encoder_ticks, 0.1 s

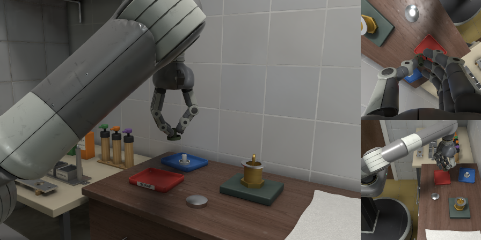R joints 53 48 92 90 -85 112 -132, 591 17 173, 0 -1 -100, -70 71 -1, 12, tips 0 -18 175, 30 14 177, 0 17 178, -30 14 177. Torso joints 609. Base. Camera -94 -497 369, 80 57 -20, 58 -81 1
2648,2595,3094,3074,1083,3317,545,12,0,-18,175,30,14,177,0,17,178,-30,14,177,609,0,0,2048

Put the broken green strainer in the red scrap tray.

2624,2604,3112,3119,1092,3293,626,0,0,-15,175,30,13,177,0,12,177,-30,13,177,609,0,0,2048
